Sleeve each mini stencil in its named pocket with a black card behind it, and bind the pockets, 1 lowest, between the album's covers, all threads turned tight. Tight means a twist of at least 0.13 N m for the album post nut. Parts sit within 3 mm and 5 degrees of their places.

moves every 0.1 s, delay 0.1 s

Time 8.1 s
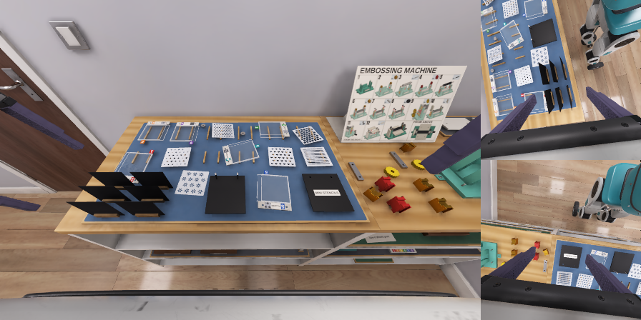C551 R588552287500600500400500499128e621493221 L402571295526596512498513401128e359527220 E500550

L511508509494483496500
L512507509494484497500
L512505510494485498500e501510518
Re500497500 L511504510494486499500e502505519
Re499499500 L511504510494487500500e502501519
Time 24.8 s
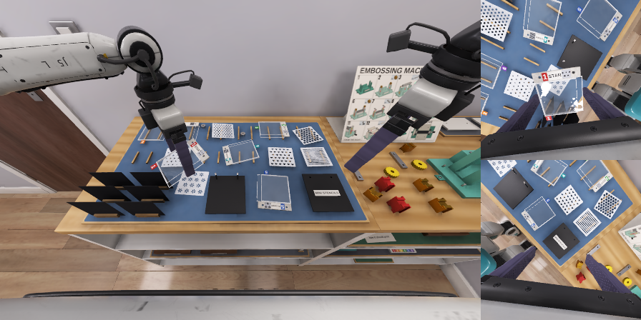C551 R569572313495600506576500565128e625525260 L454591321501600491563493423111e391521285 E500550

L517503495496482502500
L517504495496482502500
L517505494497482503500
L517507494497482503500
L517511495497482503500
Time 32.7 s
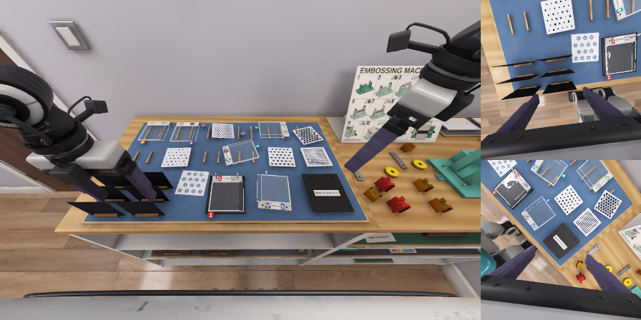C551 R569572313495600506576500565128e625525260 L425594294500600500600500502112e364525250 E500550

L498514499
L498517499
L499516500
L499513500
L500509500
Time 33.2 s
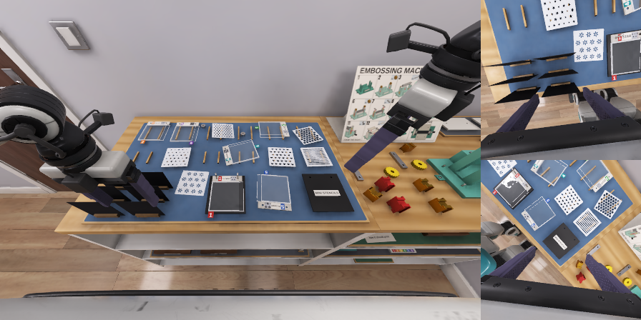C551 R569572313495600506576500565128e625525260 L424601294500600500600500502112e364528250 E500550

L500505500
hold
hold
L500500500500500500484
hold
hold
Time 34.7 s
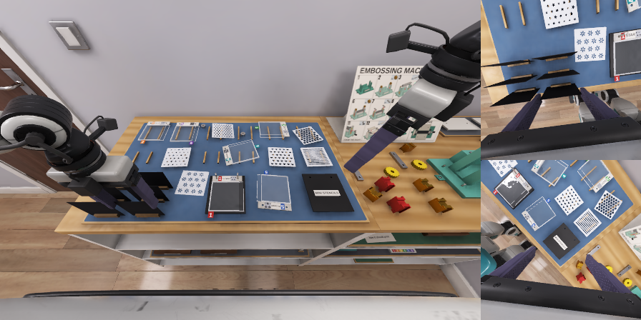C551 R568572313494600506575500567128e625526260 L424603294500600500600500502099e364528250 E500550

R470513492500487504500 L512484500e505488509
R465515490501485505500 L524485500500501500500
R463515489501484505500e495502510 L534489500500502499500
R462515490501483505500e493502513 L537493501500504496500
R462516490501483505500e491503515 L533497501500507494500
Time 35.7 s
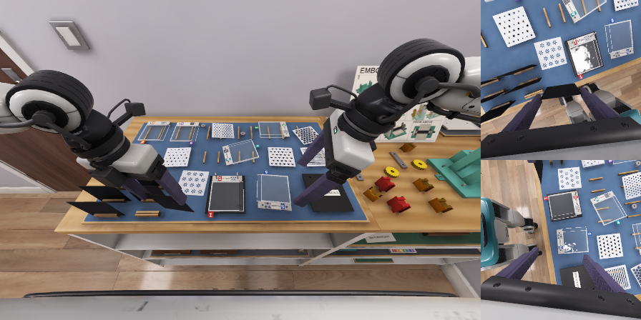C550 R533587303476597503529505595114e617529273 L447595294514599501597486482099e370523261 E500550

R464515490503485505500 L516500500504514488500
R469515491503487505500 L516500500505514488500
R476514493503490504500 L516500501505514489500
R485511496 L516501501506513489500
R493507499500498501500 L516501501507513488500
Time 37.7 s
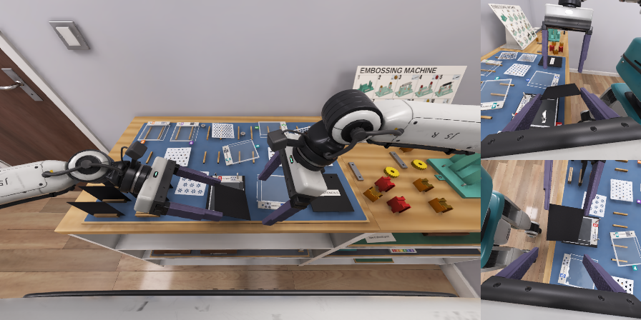C551 R511599297466594499498500600114e608536283 L483598296587549502513481403099e365546253 E500550

L513501501512506490500
L509501500509504492500
L505500500505502495500
L503500500503501498500
hold
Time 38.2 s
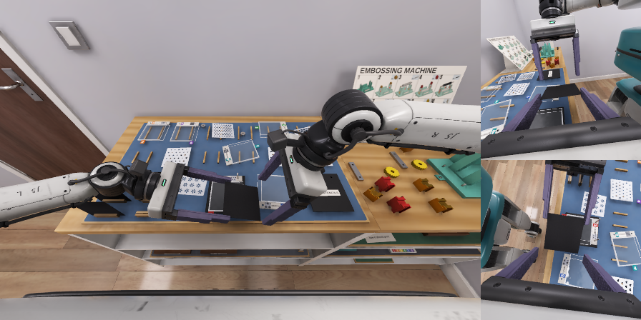C551 R511599297466594499498500600114e608536283 L489598296594535501502498400099e367554253 E500550

hold
hold
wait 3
R499502500
R497505500
R496509501500500499500
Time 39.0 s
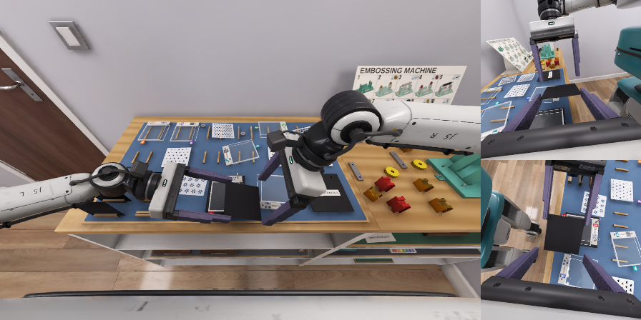C550 R511599296466594499498500600114e608536283 L489599297594534502502500400099e367555253 E500550

R495512501
R495512500
R497510500
R498507500501500499500
hold
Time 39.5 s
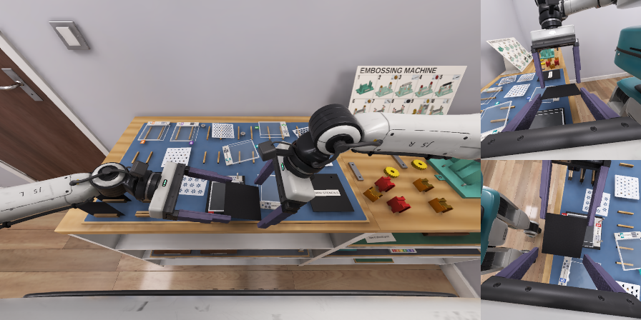C551 R509605297467594499498500600114e605539285 L489599297594535502502500400099e367555253 E500550

R499501500500500500500
hold
R500500500500500500483
R500500500
hold
hold
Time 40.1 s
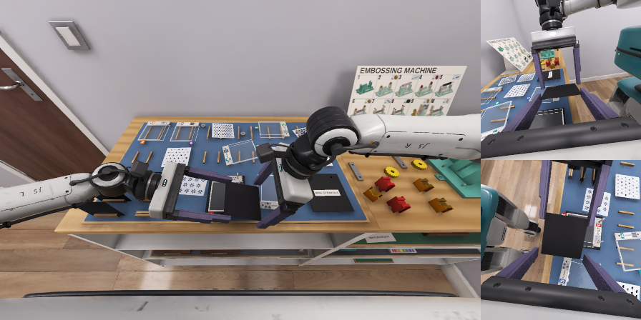C551 R508606297467594500498500600109e605539286 L489599297594534502502500400099e367555253 E500550

hold
R500500500500500500496
hold
hold
L500500500500500500513
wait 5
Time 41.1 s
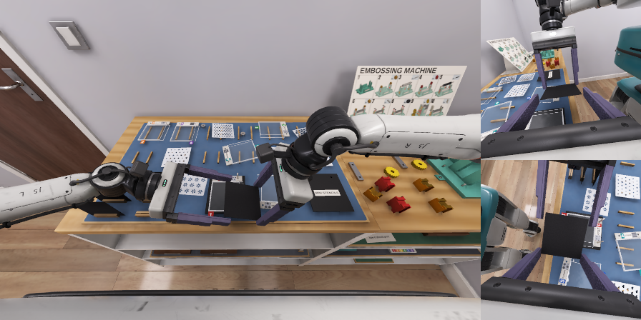C551 R508606297467594500498500600099e605539286 L489599297594534502502500400112e367555253 E500550

R501501502500500499500 L498499500
R504502505500500496500 L493497499
R509504510500500492500 L487496501
R513505516500500488500 L481495504500500502500e494487492
R516507521500500485500 L477497511500500506500e495484496
R518508523501500484500 L478501519500500511500
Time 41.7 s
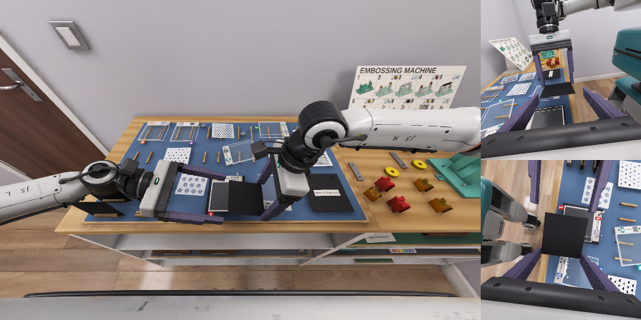C550 R512607301478598499498500600099e601538289 L484597297593536502502500400112e365551250 E500550

R517512521501500484500 L481505524499500515500
R514519517501500487500e480497512 L483507528499500517500
R510524512501500491500 L483509529500500518500
R506525507501500495500 L483508528500500517500
R503521502 L486507523500500514500
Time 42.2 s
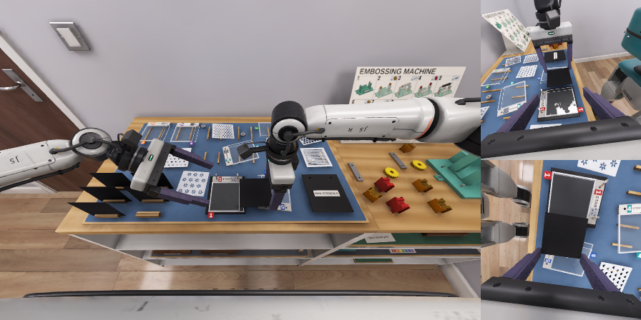C551 R520617311504600500498500600099e590537295 L473600310580560501502499400112e367545257 E500550

R500512501 L490504517500499510500
R499505500 L494502509500499506500
R499501500500500500500 L497501503500500503500
hold
hold
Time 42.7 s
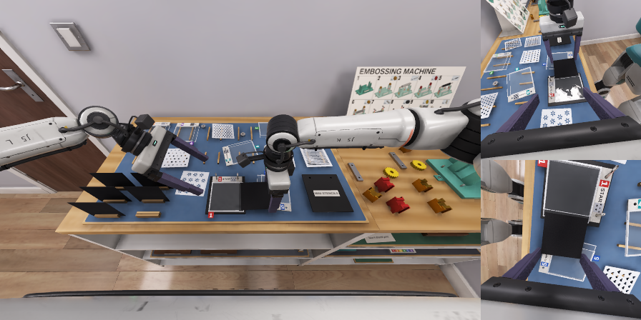C550 R520623312505600501498499600099e588540295 L467602318569572501502499400112e370542263 E500550

hold
hold
R500500500 L498501505500500503500
R499501499 L494502510500500506500
R496503499 L489504517500500510500
R493503499 L485506523500499514500
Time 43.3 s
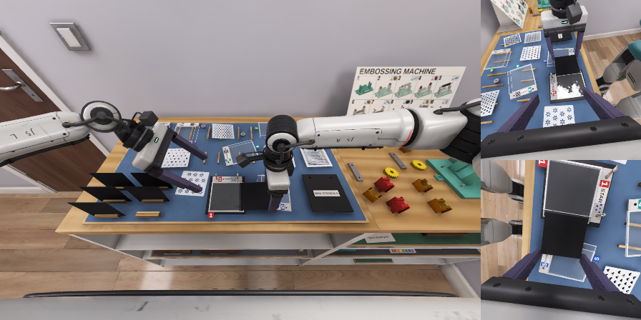C550 R520623312505600501498499600099e588540296 L466603320566575501502499400112e371541265 E500550

R491502500 L483506527500499516500
R488501500 L481506529500500517500
R486501500 L481506529500500518500
R484501500 L481506529500499518500
R483502501 L481506529500499518500
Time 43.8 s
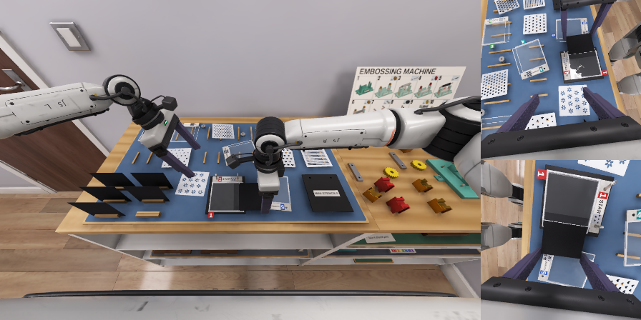C551 R514624312506600501498499600099e583541298 L456606336538593500503499400112e381536278 E500550

R483502500 L481505529500499518500
R484501500 L481505528500499518500
R485501500 L482505527501500516500
R489501500 L485508521501500513500
R493501500 L490509515501500510500
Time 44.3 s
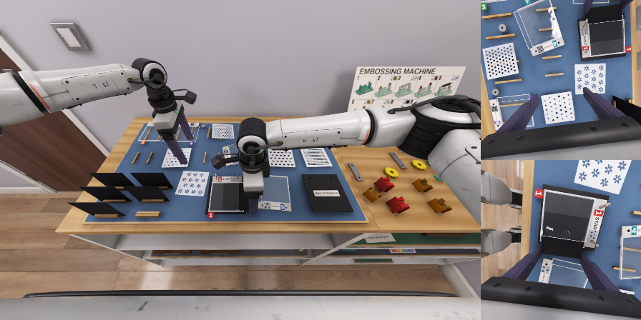C551 R505625312506600501498499600099e574542300 L446609350509600500505499400112e396532290 E500550

R496501501 L495509508
L499507503
L499505501
R500500500 L500502500500500500500
hold
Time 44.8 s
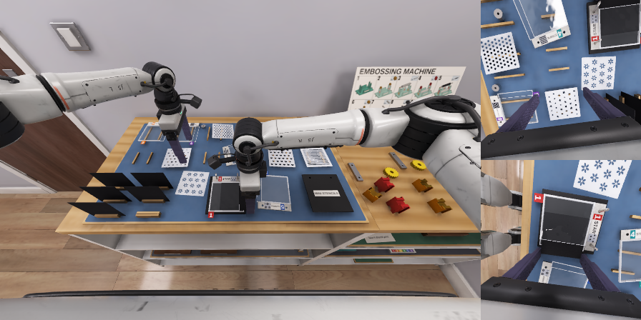C550 R503625312505600501498500600099e573543300 L443613354500600500505500400112e402533293 E500550

hold
hold
R500500500500500500510
hold
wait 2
R500499500 L498502500
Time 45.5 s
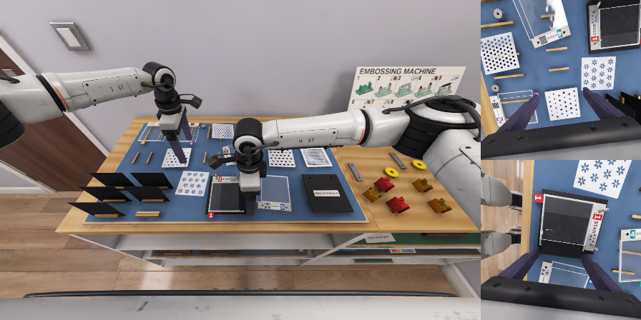C551 R503625312505600501498499600109e573543300 L443613354500600500505500400112e402533293 E500550

R500496500 L496504500
R501488500 L493508500
R502479500 L490512499
R508473498500500502500 L490515499500499501500
R517472495500500504500 L492516500
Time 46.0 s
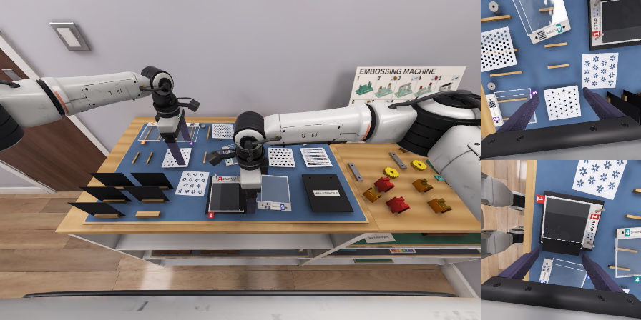C551 R504621312505600501498499600109e574540300 L441616354500600500505500400112e400534292 E500550

R528474493499500505511 L496514500
R538478491499500507500 L499511500
R543481489499500508500 L500508500
R543482489499500508500 L501505500
R535485490499500507500 L500502500500500500484
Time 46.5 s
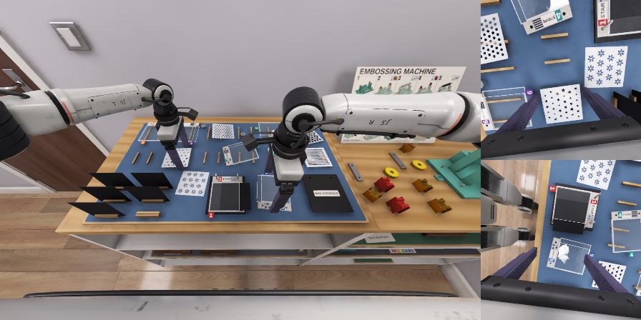C551 R518607308495600501498499600120e598535290 L438623354499600500506500400112e400538292 E500550

R524490493500500505500
R514495497
R506498499
R501499500499500500500
hold
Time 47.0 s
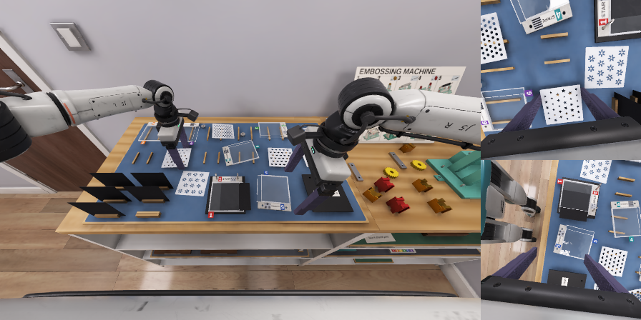C550 R532601305485599500498499600120e613535278 L438624354499600500506500400099e400538292 E500550

hold
L500500500500500500496
hold
hold
R505498499500500501500 L500498500
R512495497500500503500 L501494500
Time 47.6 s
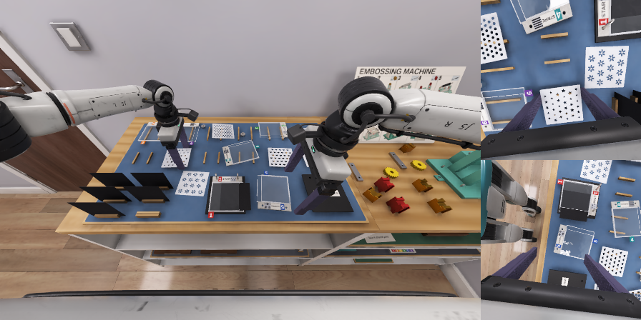C551 R533601305485599500498500600120e613535278 L438624354499600500506500400099e400538292 E500550

R522491494500501505500 L505488497
R530487492500501506500 L511484493
R535485491500500507500 L520483487500501500500e500486499
R536485491500499507500e524498452 L529484481
R535485491500500507500 L535487476
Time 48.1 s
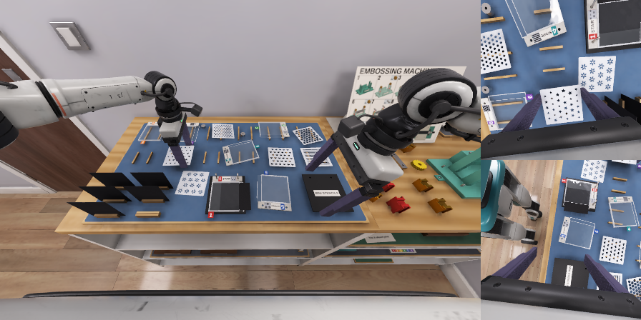C551 R547594301474597500499500600120e625534261 L445616350499600500505500400099e400533292 E500550

R532486492499500506500 L538488474499501500500
R525490493499500504500 L539490474
R516493496500500503500 L539492475500501500500
R508497498 L538495475500501500500
L535497477
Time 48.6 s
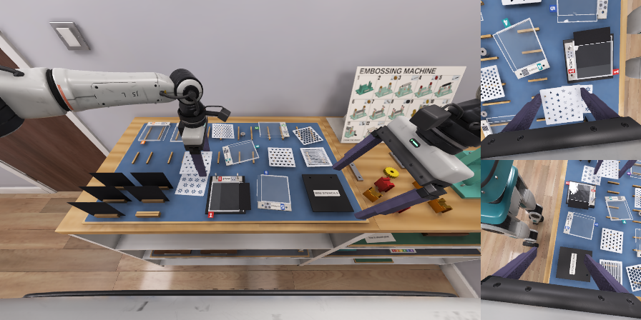C551 R561588298465594500499499600120e632535241 L466611336499600500503501400099e405528294 E500550

L525499483
L515500490
L508500495
L504500498
L501500499500501500500
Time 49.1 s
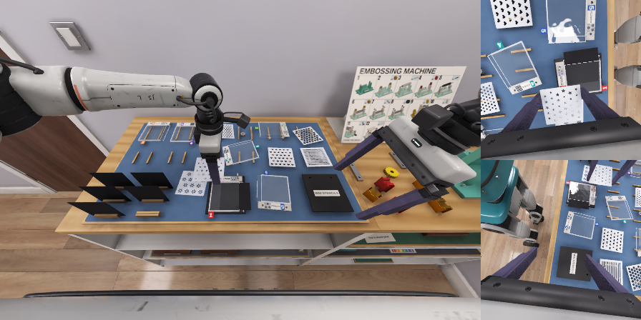C550 R561588298465594500498500600120e633535241 L476610329499600500503500400099e411528296 E500550

hold
L500500500
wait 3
L507500497
L516500493500500499500
L528500488
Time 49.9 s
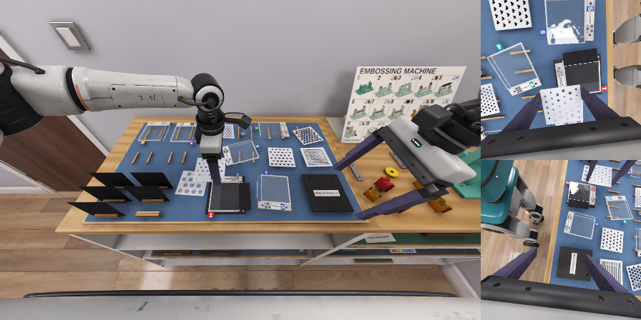C551 R561588298466594500499500600120e633535241 L478610328499600500502500400099e412528297 E500550

L538500484500500498500e525498506
L544500482500500498500
L545499481500500498500
L546500480499500497500
L545503481500500497500
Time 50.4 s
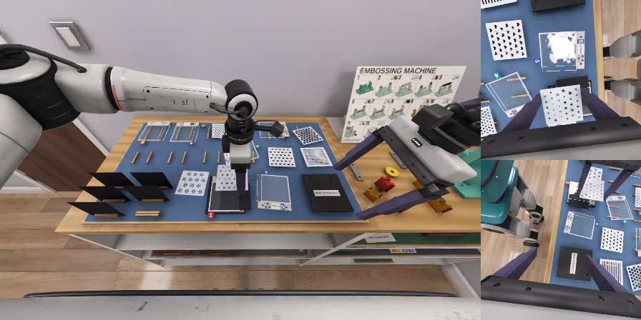C551 R561588298466594500499500600120e633535241 L498610320502600500502500400099e426527300 E500550

L538511484
L530518487500500498500
L519523492
L510523496
L504517498
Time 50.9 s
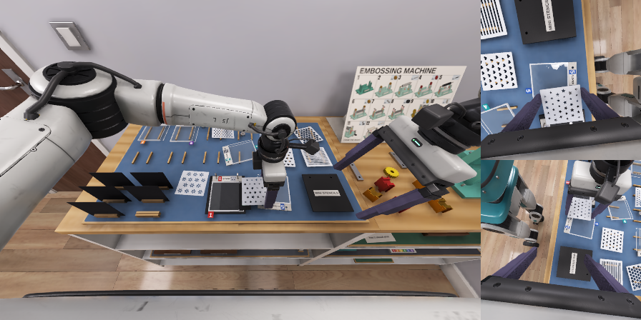C551 R561588298466594500498500600120e632535241 L517617312505600500503500400099e441533301 E500550

L501509500
hold
hold
hold
L499500500
L498501500
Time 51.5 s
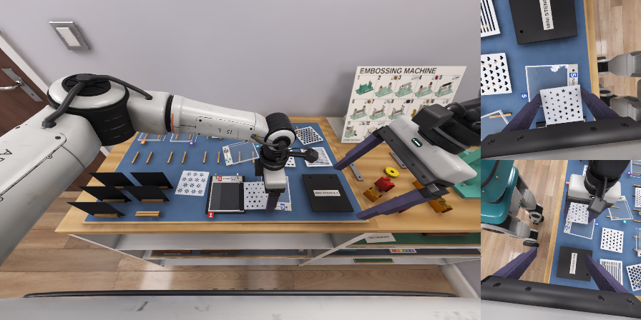C551 R561588298465594500499500600120e633535241 L518622312505600500503500400099e443535301 E500550

L496502500
L494502500
L492501500500499499500
L491501500
L489501500
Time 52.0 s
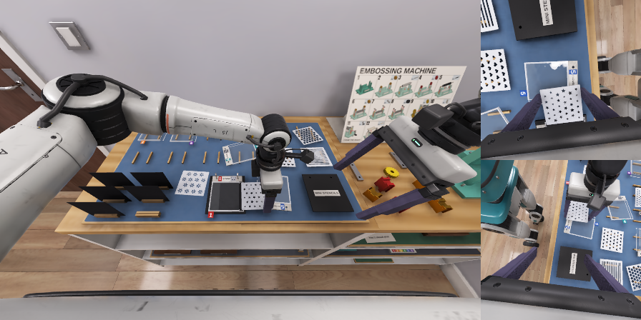C551 R561588298465594500499500600120e633535241 L515623312506600500503500400099e440535301 E500550

L488501499
L487501500
L486502500
L485502499
L486501500
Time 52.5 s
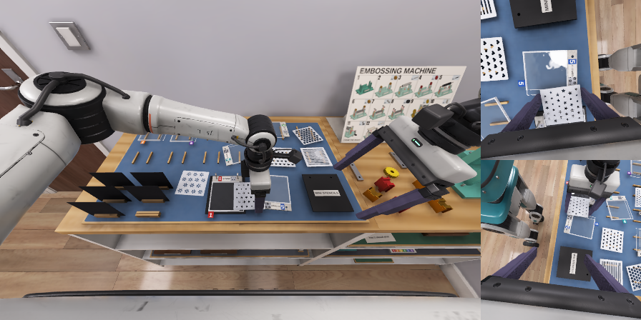C550 R561588298465594500499500600120e633535241 L509623312506600500503500400099e433535301 E500550

L490501500
L493501500
hold
L499500500
hold
